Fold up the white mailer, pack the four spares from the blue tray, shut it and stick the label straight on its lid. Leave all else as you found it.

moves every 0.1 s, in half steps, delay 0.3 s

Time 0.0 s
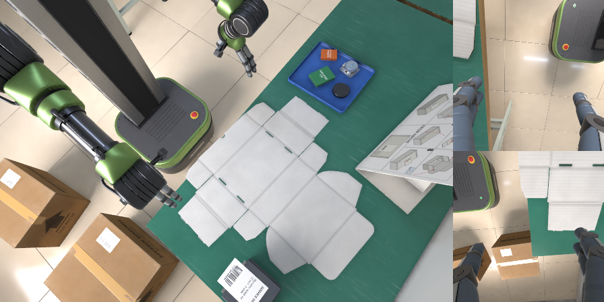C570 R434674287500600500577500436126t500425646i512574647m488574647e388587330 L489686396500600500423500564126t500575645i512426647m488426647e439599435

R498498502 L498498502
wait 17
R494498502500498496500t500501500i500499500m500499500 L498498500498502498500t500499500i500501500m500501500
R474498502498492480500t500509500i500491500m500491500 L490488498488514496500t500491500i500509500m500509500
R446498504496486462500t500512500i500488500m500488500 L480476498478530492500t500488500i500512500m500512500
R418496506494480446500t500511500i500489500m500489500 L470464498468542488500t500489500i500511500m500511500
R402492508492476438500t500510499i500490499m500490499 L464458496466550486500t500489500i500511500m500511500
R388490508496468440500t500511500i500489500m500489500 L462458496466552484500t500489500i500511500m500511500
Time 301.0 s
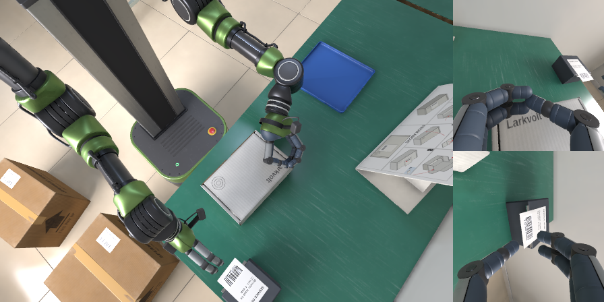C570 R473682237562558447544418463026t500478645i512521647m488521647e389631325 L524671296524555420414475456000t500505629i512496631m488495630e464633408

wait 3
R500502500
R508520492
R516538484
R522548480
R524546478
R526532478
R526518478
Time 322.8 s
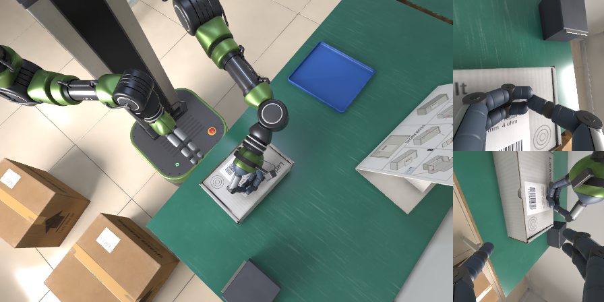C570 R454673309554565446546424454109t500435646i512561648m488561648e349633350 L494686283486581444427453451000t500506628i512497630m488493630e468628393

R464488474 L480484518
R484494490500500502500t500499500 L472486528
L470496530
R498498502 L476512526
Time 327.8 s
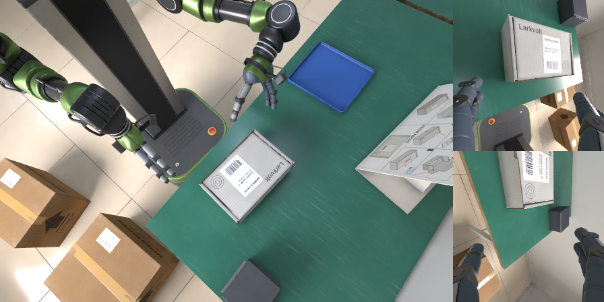C570 R439667298551570449549428451126t500425646i512574647m488574647e346631360 L504668339486581443427453451126t500576645i512426647m488426647e450635423

hold
hold
hold
hold
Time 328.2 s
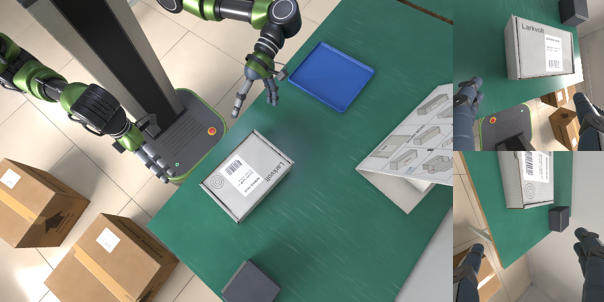C570 R439667298551570449549428451126t500425646i512574647m488574647e346631360 L504667341486581443427453451126t500576645i512426647m488426647e449635423

hold
hold
hold
hold
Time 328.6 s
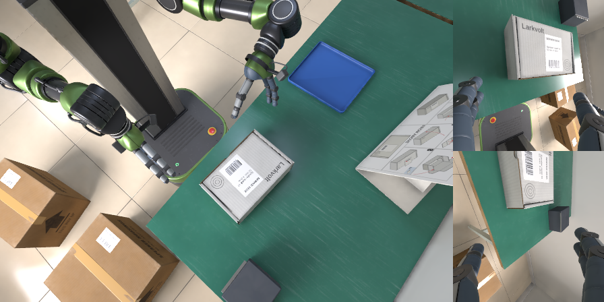C570 R439667298551570449549428451126t500425646i512574647m488574647e346631360 L504667341486581443427453451126t500576645i512426647m488426647e449635423

hold
hold
hold
hold
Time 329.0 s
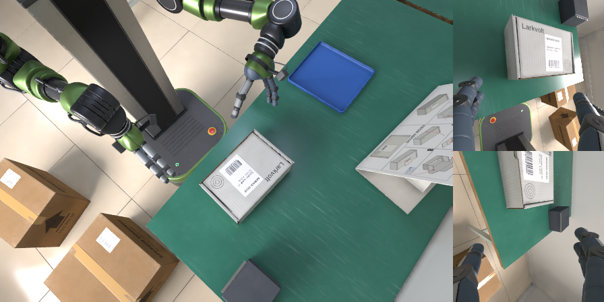C570 R439667298551570449549428451126t500425646i512574647m488574647e346631360 L504667341486581443427453451126t500576645i512426647m488426647e450635423

done
